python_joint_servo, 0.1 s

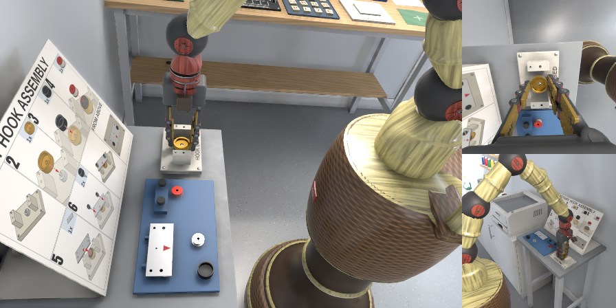R joints -1 26 12 106 0 35 -99, 578 10 47, 0 0 -100, -98 -18 0, 40. Torso joints 243. Camera 478 633 658, -3 -70 -71, -99 -9 13
arm.servo_j([-0.017, 0.461, 0.216, 1.854, -0.005, 0.604, -1.732])
arm.gripper.move(0.040)
torso.move(0.243)

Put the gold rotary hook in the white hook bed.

arm.servo_j([-0.012, 0.461, 0.217, 1.855, 0.008, 0.599, -1.747])
arm.gripper.move(0.055)
